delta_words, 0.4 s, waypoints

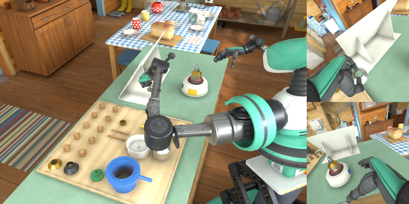R 413 718 1254, -57 65 -50, -68 -4 73, 96, tips 15 -12 123, 21 106 124, 4 106 125, -13 107 122, -28 104 102. L -6 707 992, 19 97 15, 75 -5 -66, 14, tips 17 -27 106, 17 -68 109, 6 -45 62, -10 -43 56, -22 -42 51. Base. Camera 858, 0 63 78, 100 0 0

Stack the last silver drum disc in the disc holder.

R right 0t500500500 L right 82 up 17 away 62 tipaway 2 cw 14 tipright 1 close 14t500494497i501507497m500500500r500501500l501500501 B500500500
